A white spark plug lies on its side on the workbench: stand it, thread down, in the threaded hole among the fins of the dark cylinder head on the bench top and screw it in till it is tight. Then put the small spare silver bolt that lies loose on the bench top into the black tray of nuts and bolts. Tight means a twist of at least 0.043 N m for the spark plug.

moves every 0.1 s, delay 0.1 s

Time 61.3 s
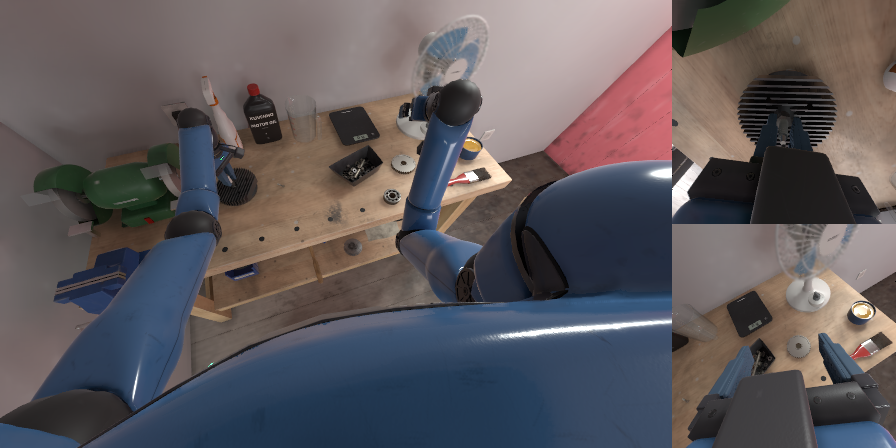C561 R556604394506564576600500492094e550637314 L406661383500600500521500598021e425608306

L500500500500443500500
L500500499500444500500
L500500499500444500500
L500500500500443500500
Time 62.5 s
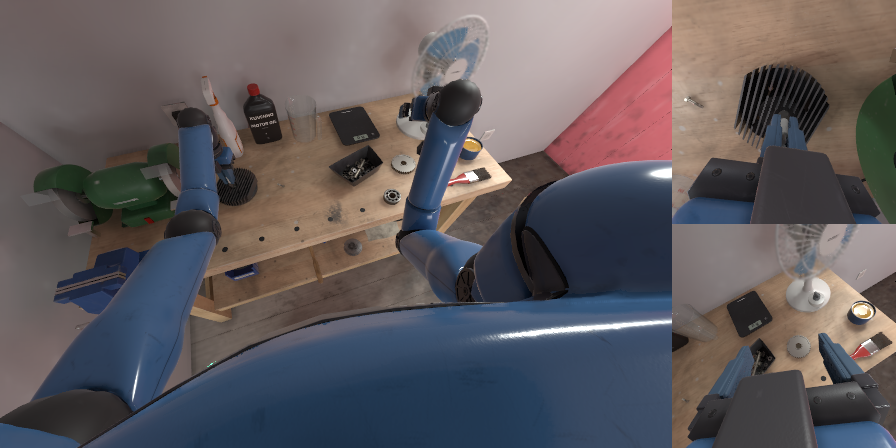C561 R556604394506564576600500492094e550637314 L406661383500600500400500498011e425608306

L500500499500500500497
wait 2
L500501499500524500500
L500501499500548500500
L500501499500556500500
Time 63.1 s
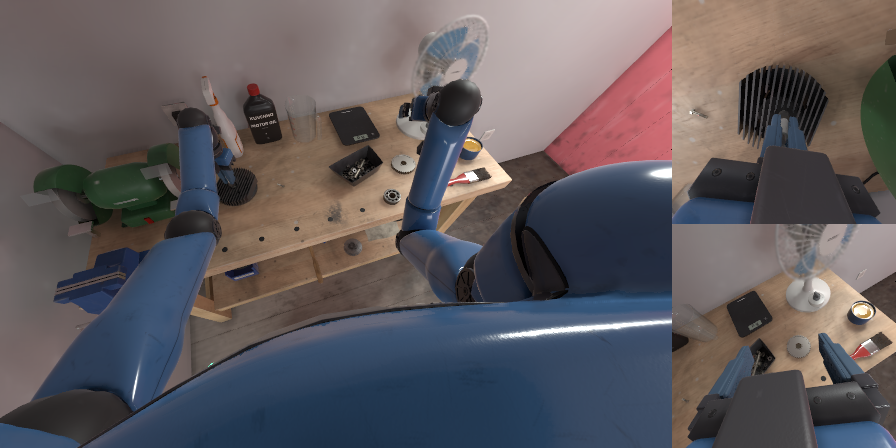C561 R556604394506564576600500492094e550637314 L406661383500600500402500522011e425608306

L500501500500557500500
L500501500500557500500
L499501500500556499500
L499501500500556499500
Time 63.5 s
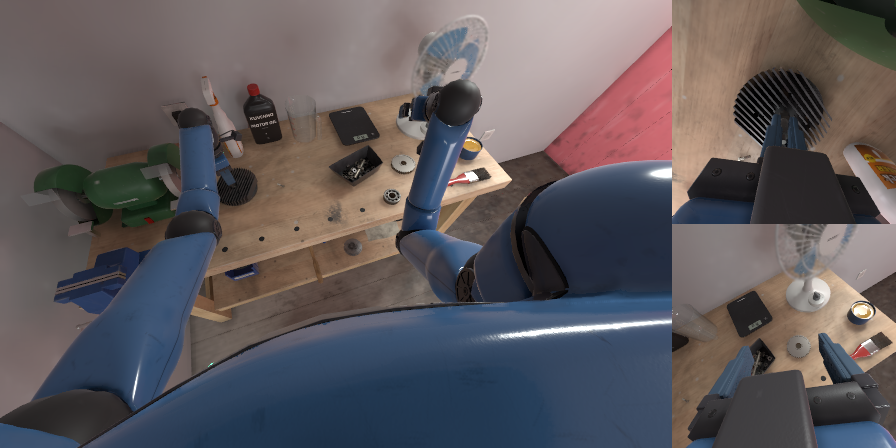C561 R556604395506564576600500492094e550637314 L406661384500600500453500588011e425609306

L499501500500556500500
L499501500500557500500
L499501500500557500500
L499501500500557500500
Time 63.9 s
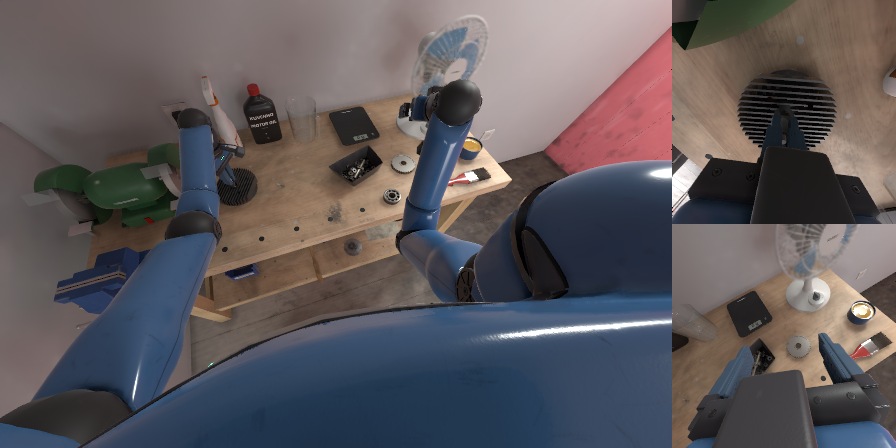C561 R556604395506564576600500492094e550637314 L406661383500600500536500593011e425609306

L499501500500556500500
L500501501500556500500
L500501501500556500500
L500501501500557500500
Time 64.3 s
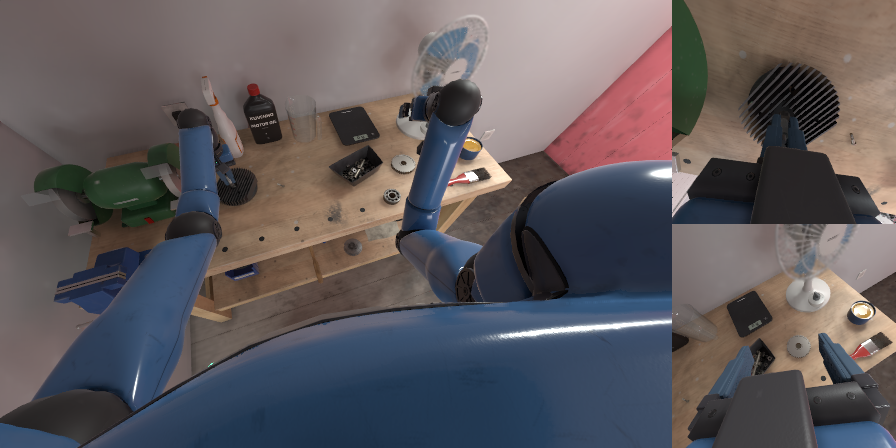C561 R556604395506564576600500492094e550637314 L406661383500600500594500534011e425609306

L500501501500557500500
L500501501500557500500
L500501501500556500500
L500501501500556500500
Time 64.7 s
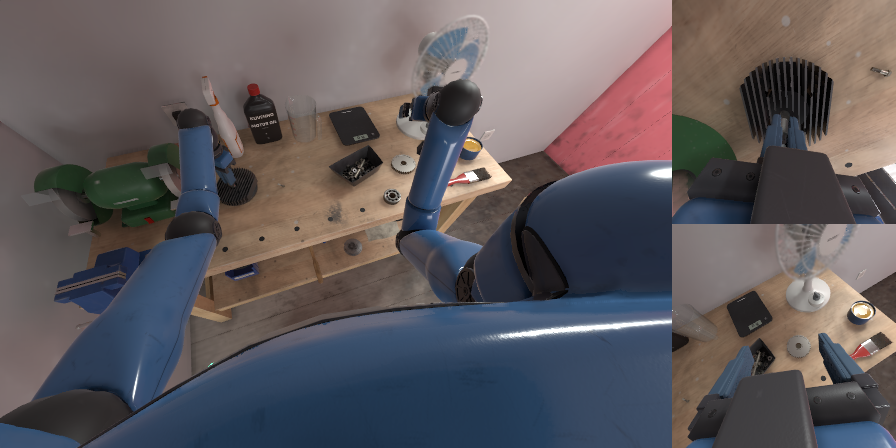C561 R557603395506564576600500492094e550637314 L406661383500600500587500450011e425609306

L500501501500553500510
L501501500500533500500
L501501500500512500500
hold
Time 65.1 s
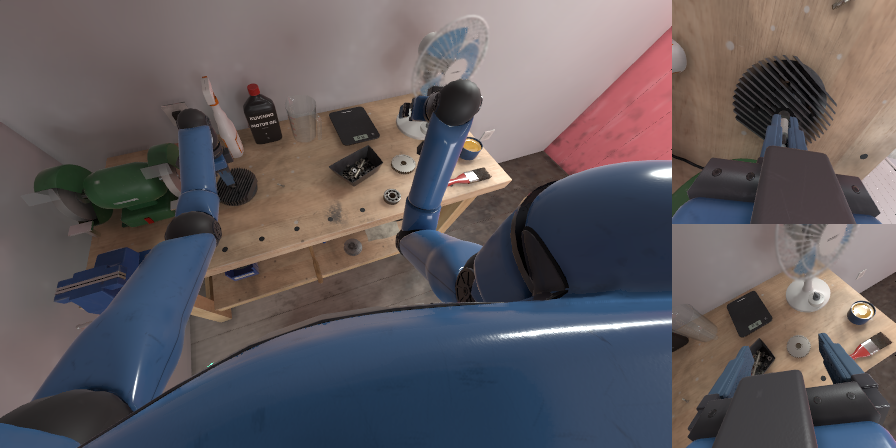C561 R556604395506564576600500492094e550637314 L406661383500600500543500410017e425609306

hold
L500499500
hold
hold
hold
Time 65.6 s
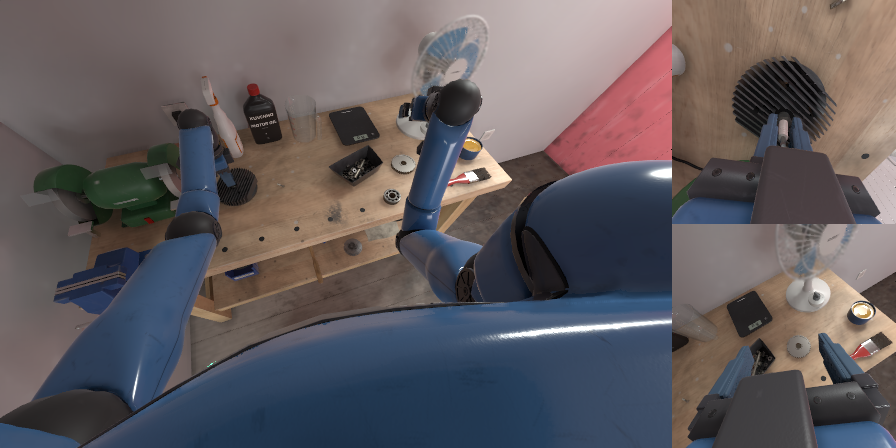C561 R556604394506564576600500492094e550637314 L406661383500600500542500409021e425609306

L500499500500476500500
L500498500500452500500
L500498500500445500500
L500499500500444500500
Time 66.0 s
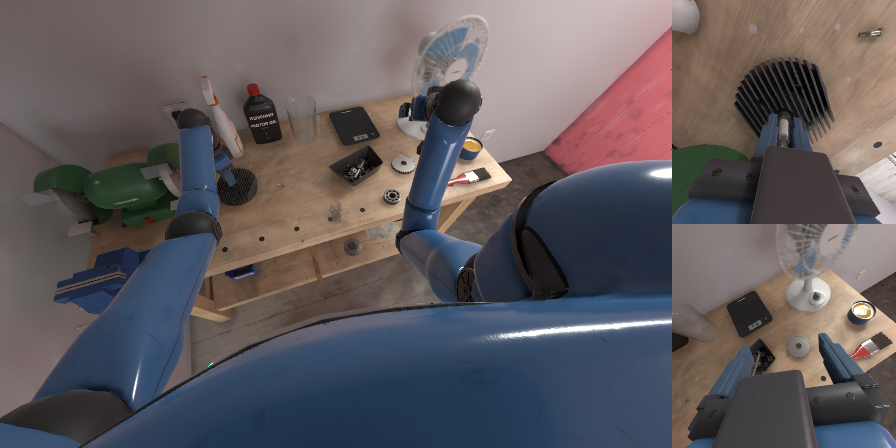C561 R556604394506564576600500492094e550637314 L406661383500600500578500437021e425609306

L500500500500443500500
L500500500500443500500
L500500499500444500500
L500500499500444500500
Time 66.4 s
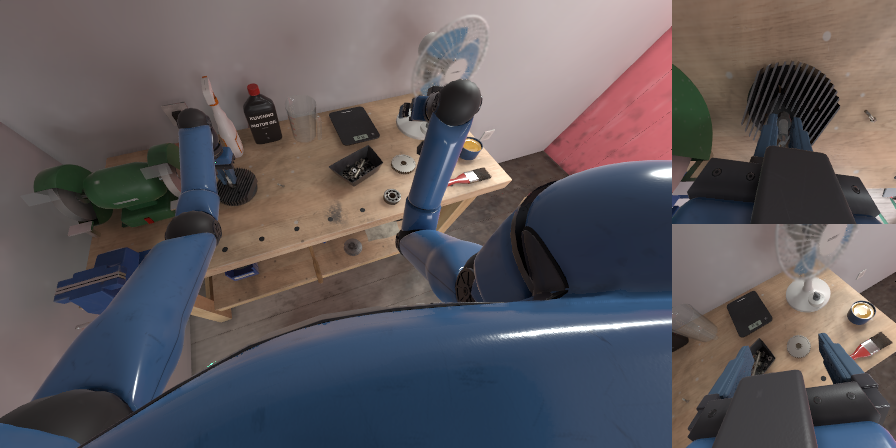C561 R556604395506564576600500492094e550637314 L406661384500600500598500518021e425609306

L500500500500443500500
L500499500500443500500
L500499500500443500500
L500500500500444500500
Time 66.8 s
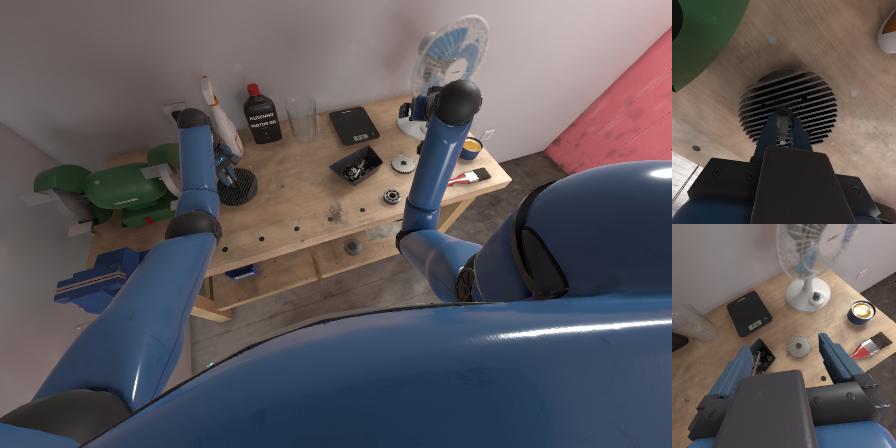C561 R556604395506564576600500492094e550637314 L406661383500600500550500586021e425609306

L500500500500444500500
L500500499500443500500
L500500499500443500500
L500500500500444500500
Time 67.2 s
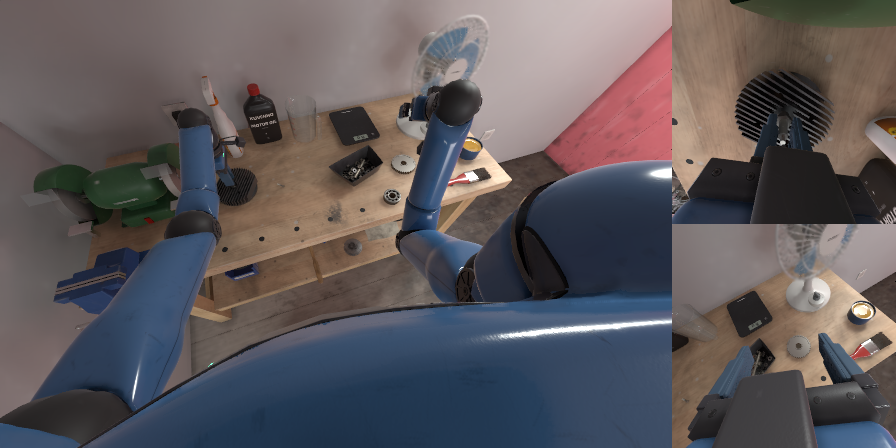C561 R556604394506564576600500492094e550637314 L406661383500600500467500595021e425608306

L500499500500444500500
L500499500500443500500
L500500500500443500500
L500500500500448501488
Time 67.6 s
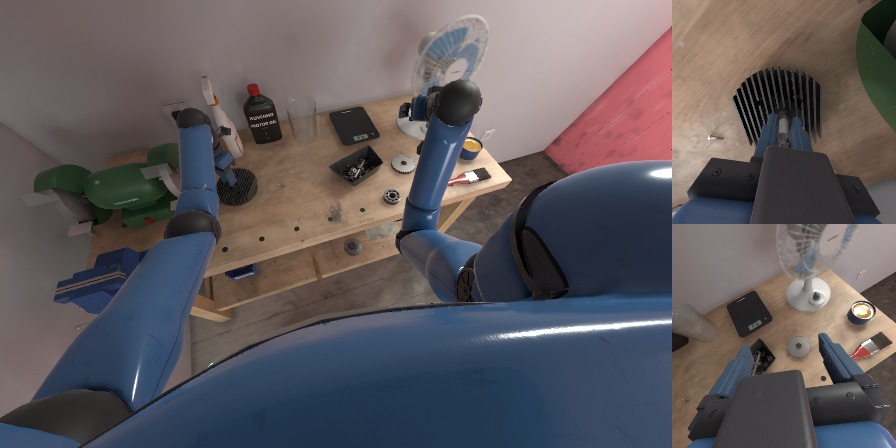C561 R556604394506564576600500492094e550637314 L406661383500600500407501537021e425608306

L500499499500467501500
L501499499500488500500
L500500500
L500500500
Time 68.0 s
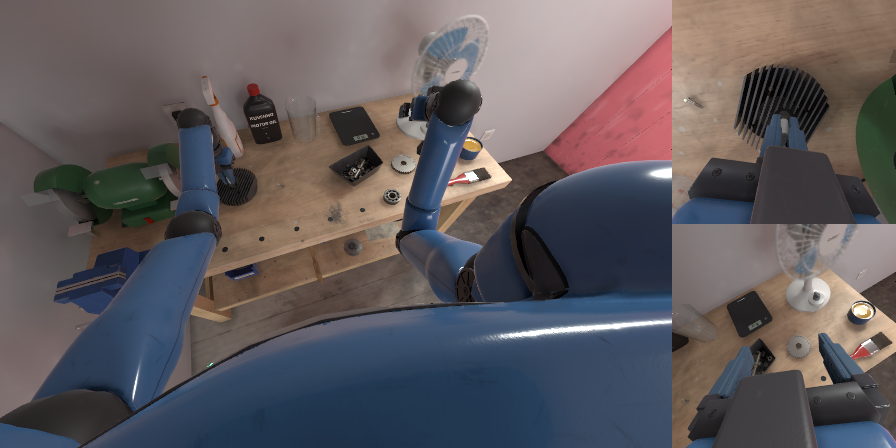C561 R556604394506564576600500492094e550637314 L406661383500600500400500498012e425609306

hold
L500500500500500500497
L500500500500500500497
L500500500500500500497
L500500500500500500497
L500500500500500500497
L500500500500500500497
L500500500500504500497
L500501500500524500497
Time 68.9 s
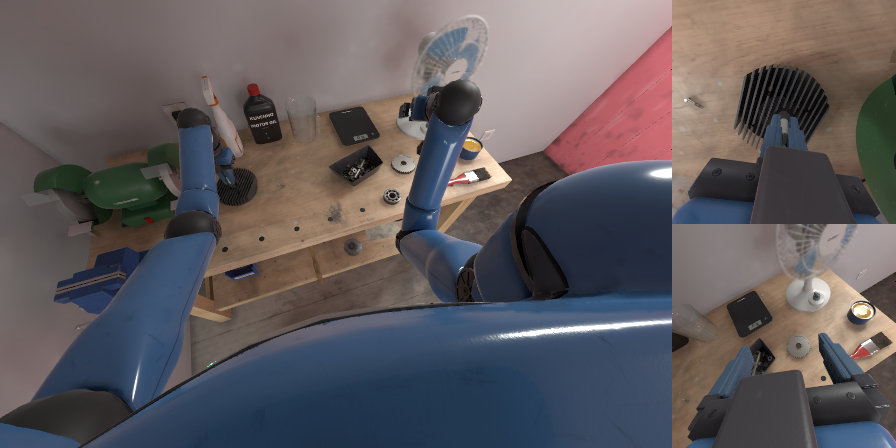C561 R556604395506564576600500492094e550637314 L406661383500600500400500498011e425608306

L500501500500545500497
L500502500500555500497
L500502500500557500497
L500502500500557500504
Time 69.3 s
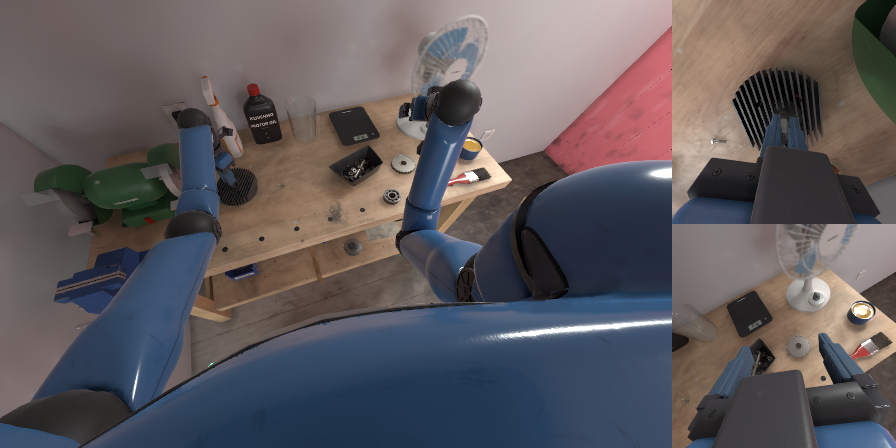C561 R556604395506564576600500492094e550637314 L406661384500600500421500561011e425608306

L500502500500556499500
L500502500500556499500
L500502500500556500500
L500502500500557500500
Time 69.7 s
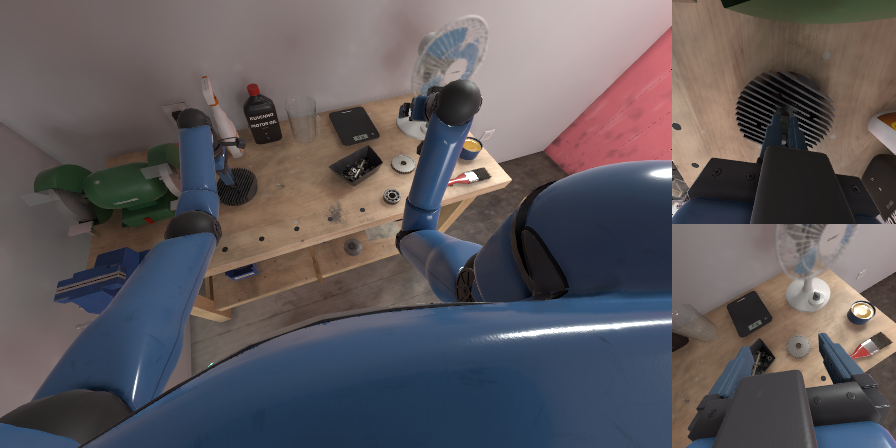C561 R556604395506564576600500492094e550637314 L406661384500600500494500600011e425609306

L500502500500557500500
L500502500500557500500
L500502500500556500500
L500502500500556500500
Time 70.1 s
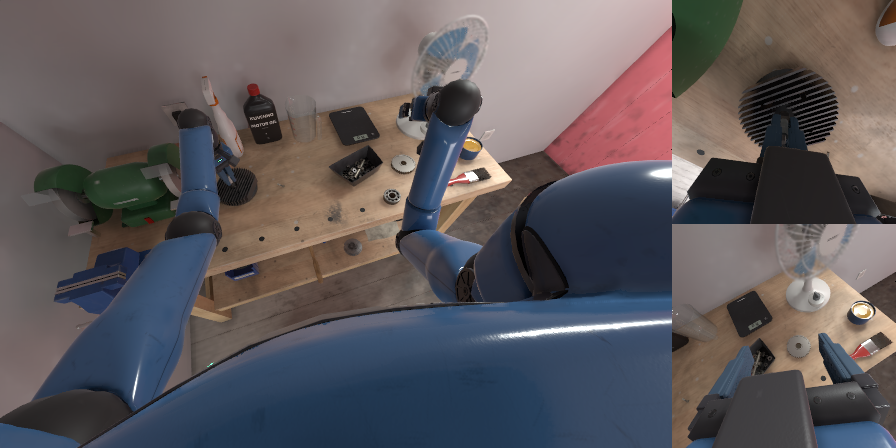C561 R556604395506564576600500492094e550637314 L406661384500600500572500570011e425609306

L500502500500557500500
L500502500500557500500
L500502500500557500500
L500502500500556500500
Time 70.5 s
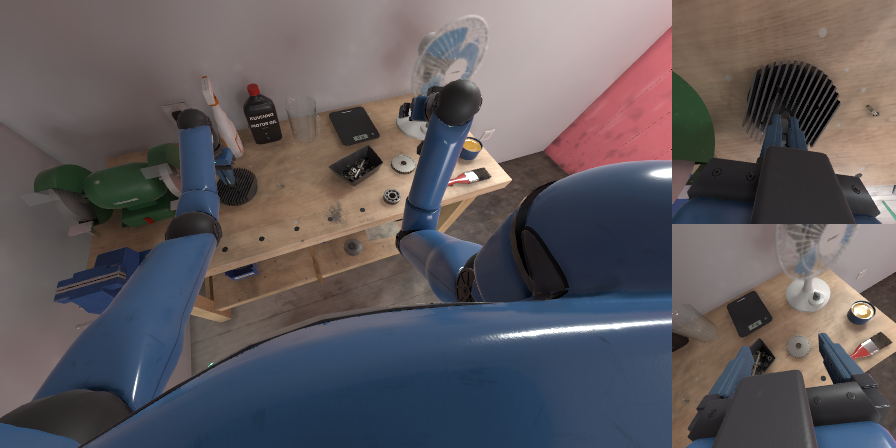C561 R556604395506564576600500492094e550637314 L406661384500600500600500491011e425609306

L500502500500556500500
L500502500500557500500
L500502500500553500510
L500502500500533500500
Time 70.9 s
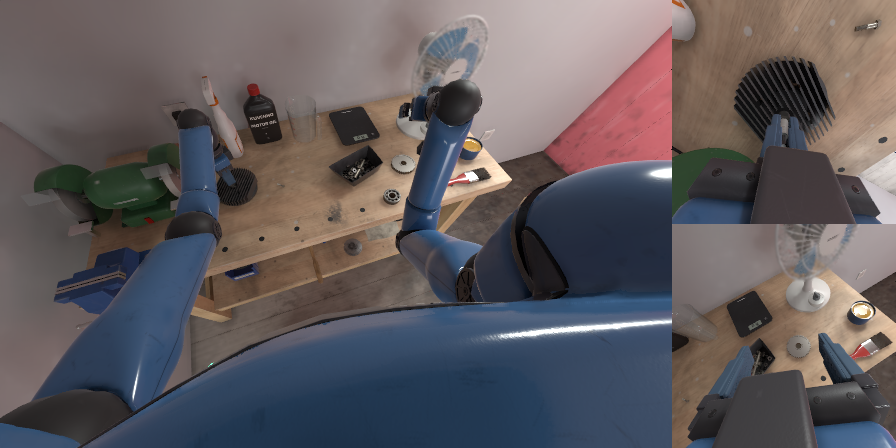C561 R556604395506564576600500492094e550637314 L406661384500600500559500419011e425609306

hold
L500501500500502500500
hold
hold
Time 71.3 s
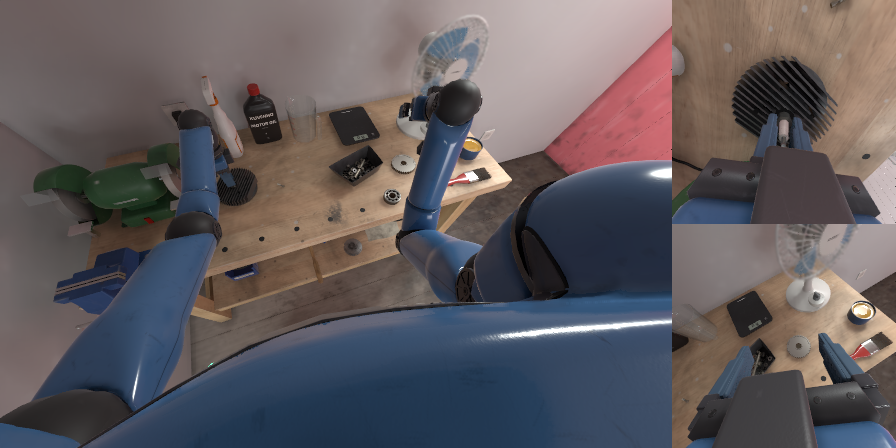C561 R556604394506564576600500492094e550637314 L406662383500600500542500409021e425609306

hold
hold
hold
L500499500500476500500
L500498500500452500500
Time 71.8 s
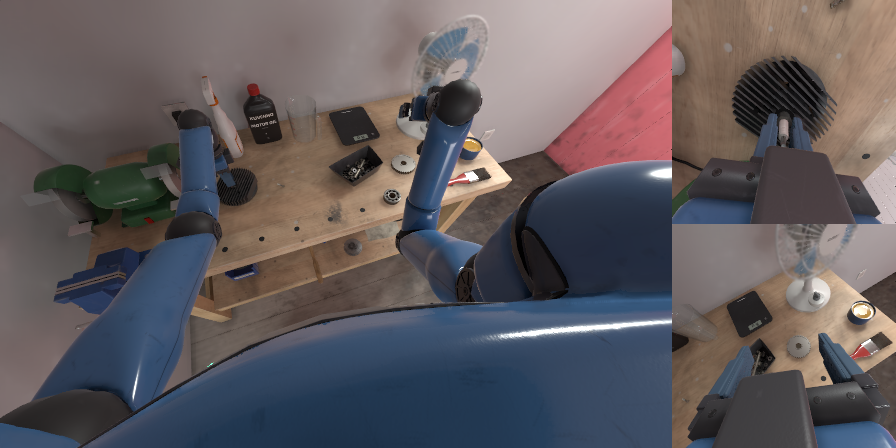C561 R556604395506564576600500492094e550637314 L406662383500600500546500411021e425609306

L500498500500444500500
L500499500500444500500
L500500500500443500500
L500500500500443500500
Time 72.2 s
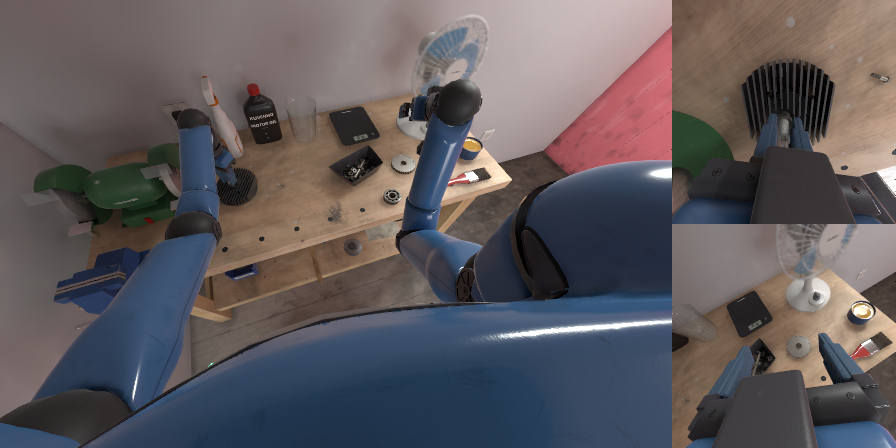C561 R556604394506564576600500492094e550637314 L406661383500600500597500475021e425609306

L500500499500444500500
L500500499500444500500
L500500500500443500500
L500499500500443500500
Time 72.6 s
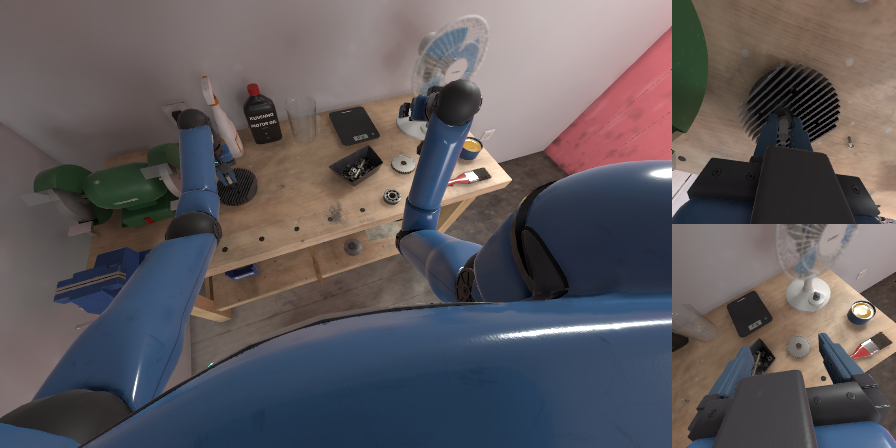C561 R556604394506564576600500492094e550637314 L406661383500600500582500557021e425609306

L500499500500443500500
L500500500500443500500
L500500500500444500500
L500500499500444500500
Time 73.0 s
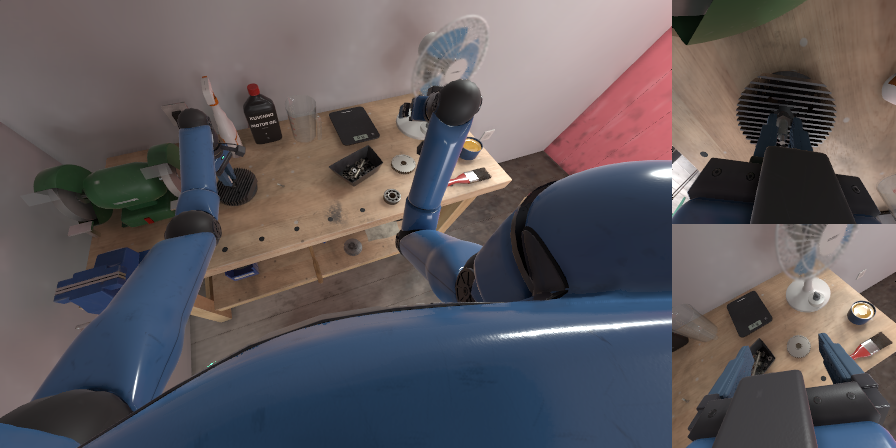C561 R556604395506564576600500492094e550637314 L406661384500600500510500600021e425608306

L500499499500443500500
L500500500500443500500
L500500500500444500500
L500500500500444500500
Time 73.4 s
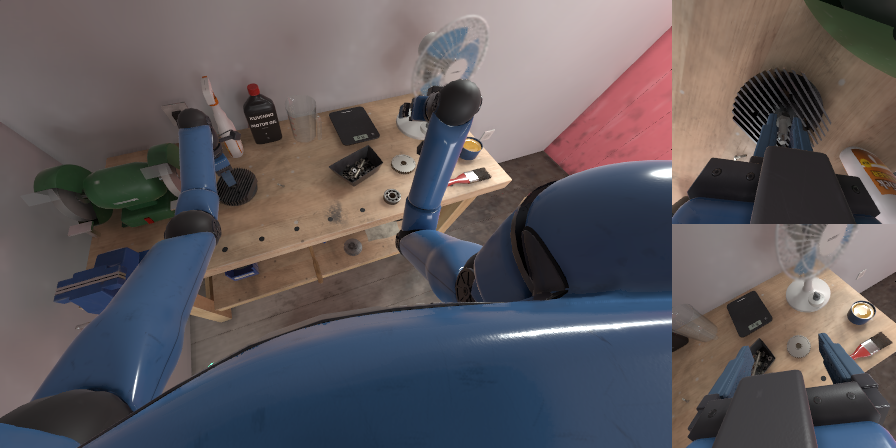C561 R556604394506564576600500492094e550637314 L406661383500600499431501572021e425608306

L500499500500443500500
L500499500500447501487
L500499499500467501500
L501500499
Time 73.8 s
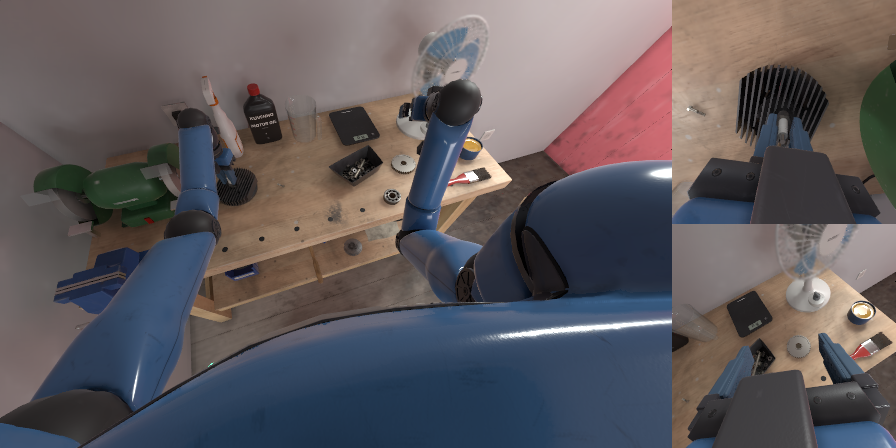C561 R556604394506564576600500492094e550637314 L406661383500600500400500502021e425608306

L500500500500498500500
L500500500
hold
hold
L500500500500501500497
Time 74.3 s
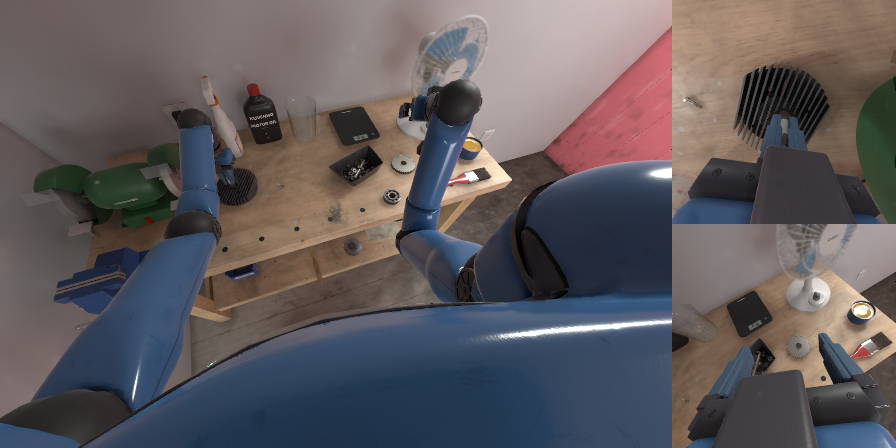C561 R556604395506564576600500492094e550637314 L406661383500600500400500497011e425609306

hold
hold
L500500500500523500500
L500501500500547500500
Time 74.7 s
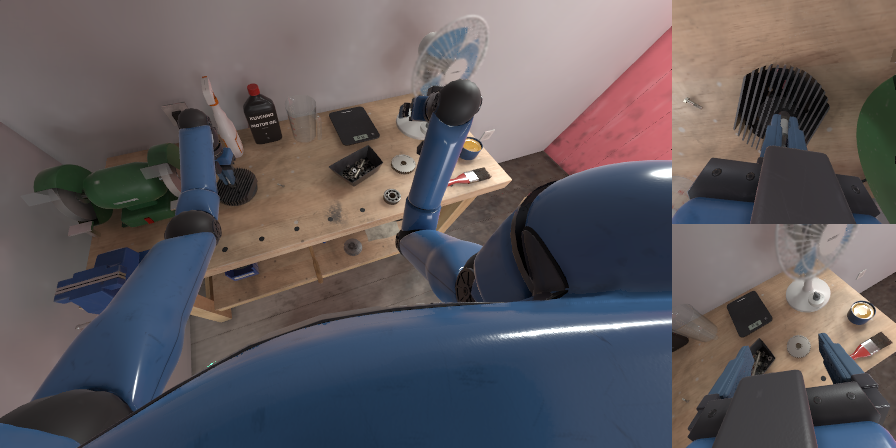C561 R556604395506564576600500492094e550637314 L406661383500600500400500498011e425608306

L500501500500556500500
L500501500500557499500
L500501500500557499500
L500501500500556500500
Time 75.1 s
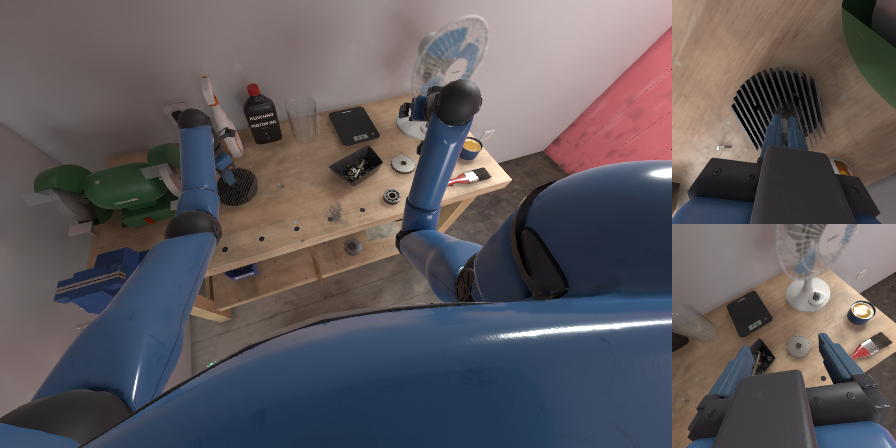C561 R556604395506564576600500492094e550637314 L406661384500600500428500569011e425608306

L500501500500556500500
L500501500500557500500
L500501500500557500500
L500501500500556499500
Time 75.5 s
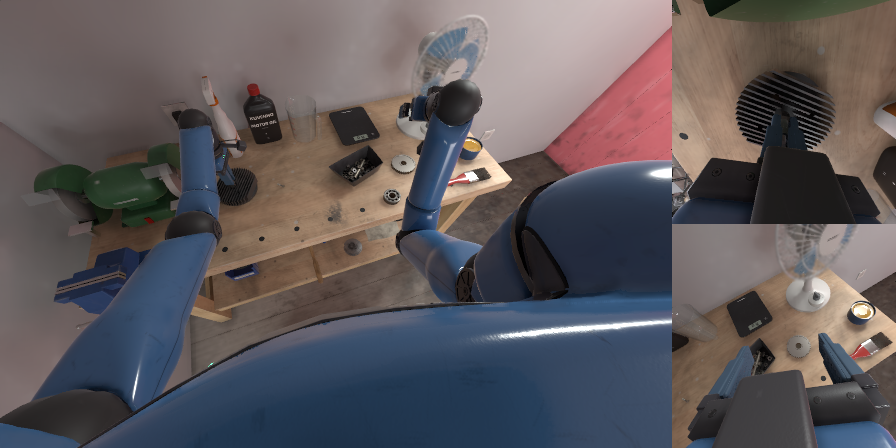C561 R556604395506564576600500492094e550637314 L406661384500600500505500600011e425609306

L500501500500556499500
L500501500500557500500
L500501500500557500500
L500501500500556500500
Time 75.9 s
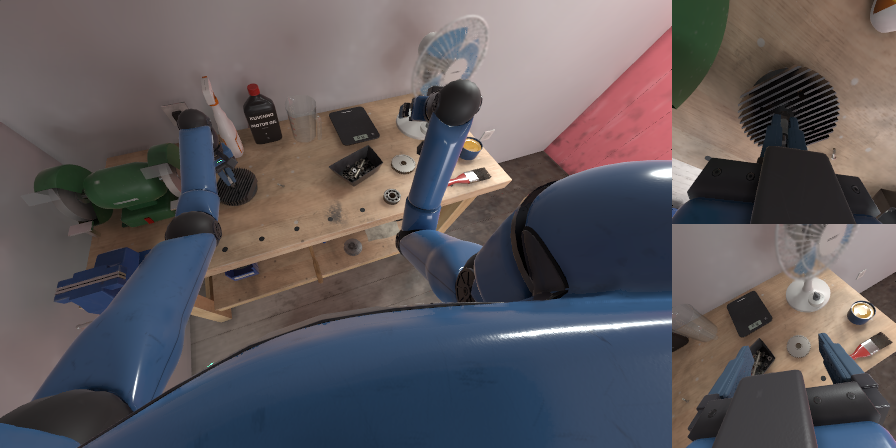C561 R556604395506564576600500492094e550637314 L406661383500600500579500561011e425609306

L500501500500556500500
L500501500500557500500
L500501500500557500500
L500501500500556500500
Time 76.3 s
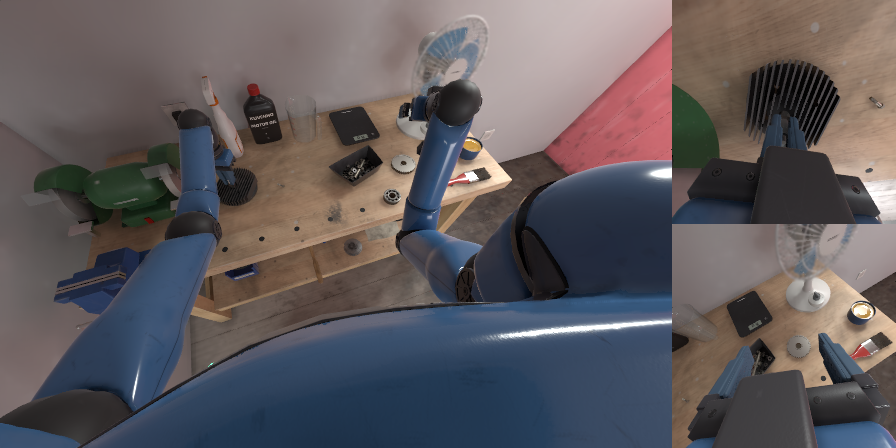C561 R556604395506564576600500492094e550637314 L406662383500600500598500481011e425609306

L500501500500556500500
L500501500500553500510
L500501500500534500500
L500501500500512500500
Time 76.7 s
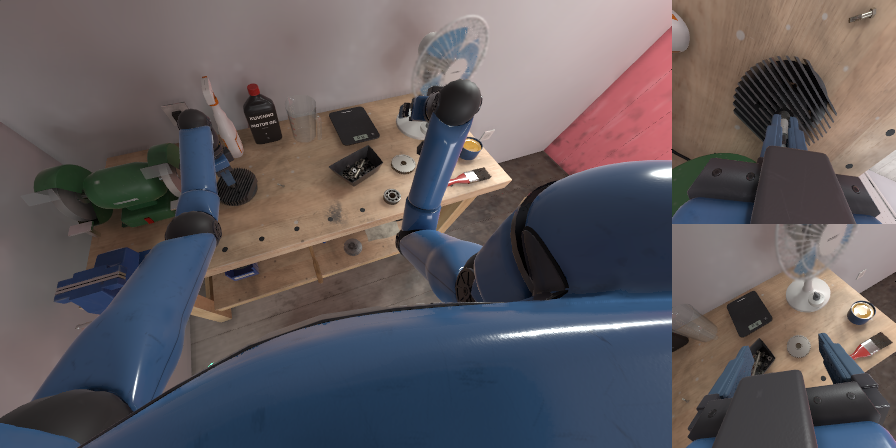C561 R556604395506564576600500492094e550637314 L406662383500600500552500414011e425609306

hold
hold
hold
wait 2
L500499500500476500500
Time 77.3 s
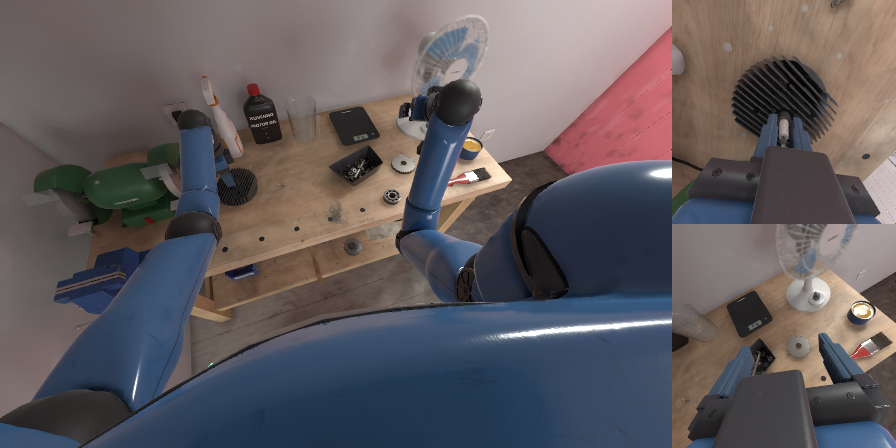C561 R556604394506564576600500492094e550637314 L406662383500600500542500409021e425609306

L500498500500452500500
L500498500500445500500
L500499500500444500500
L500500500500443500500
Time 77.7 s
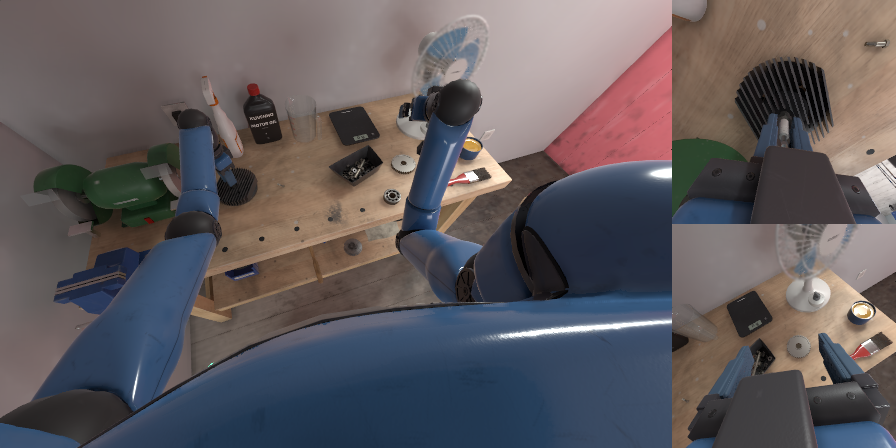C561 R556604394506564576600500492094e550637314 L406661383500600500584500446021e425609306

L500500500500443500500
L500500500500443500500
L500500499500444500500
L500499499500444500500
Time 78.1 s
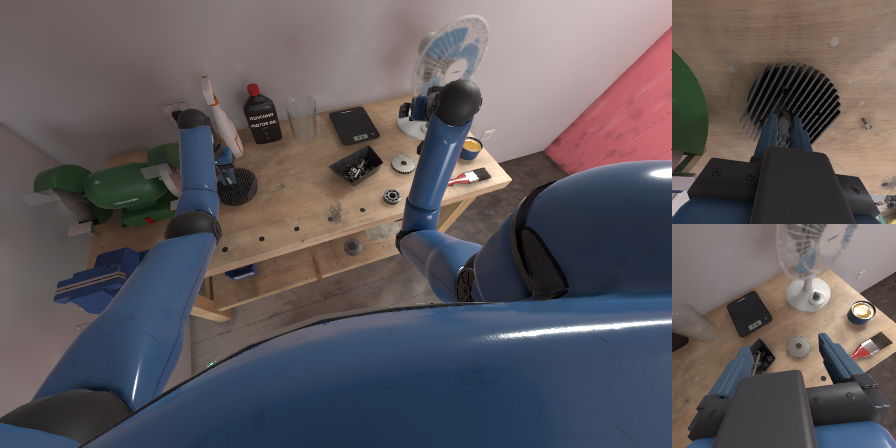C561 R556604395506564576600500492094e550637314 L406662384500600500596500529021e425609306

L500499500500444500500
L500500500500443500500
L501500500500443500500
L500500500500444500500
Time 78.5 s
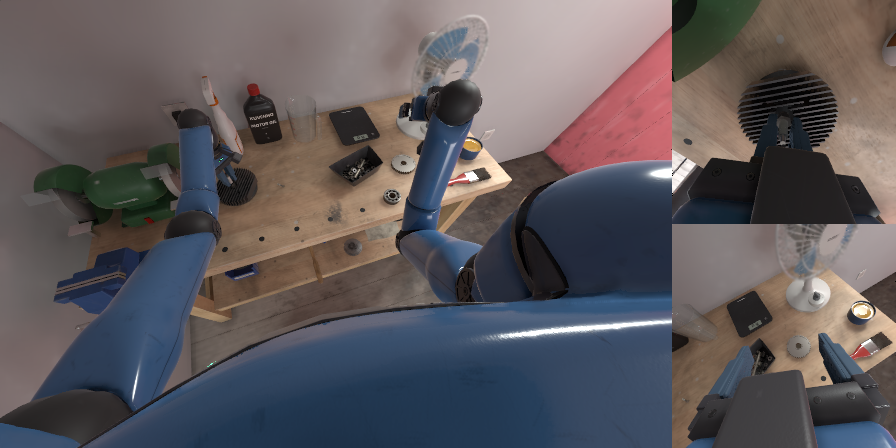C561 R556604395506564576600500492094e550637314 L406661383500600500541500591021e425609306

L500499500500444500500
L500499499500443500500
L500500499500443500500
L500500500500443500500
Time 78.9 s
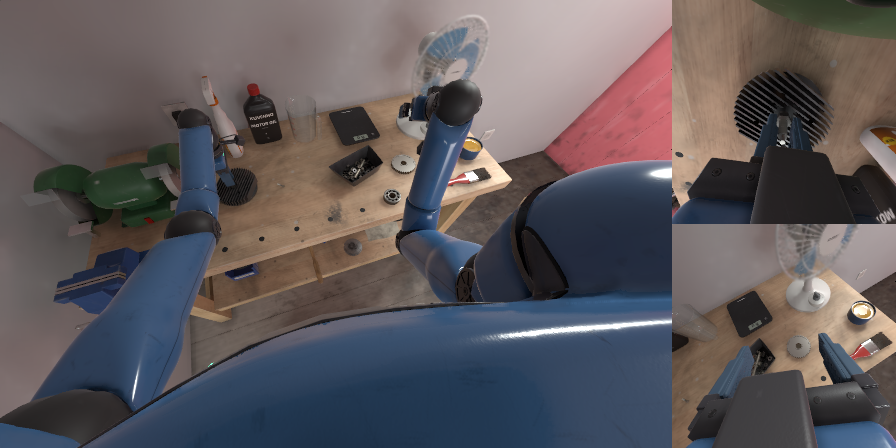C561 R556604394506564576600500492094e550637314 L406661383500600500458500591021e425609306

L500500500500444500500
L500500500500444501500
L500500499500447501488
L501499500500467500500
